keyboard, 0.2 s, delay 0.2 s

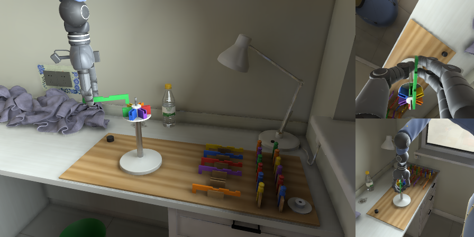R -290 277 771, -1 100 6, -25 -6 97, 0, tips 0 -9 175, 15 12 178, -15 13 178. Base. Camera 558, -1 41 91, 100 1 0

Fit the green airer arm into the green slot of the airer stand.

> f3 s3
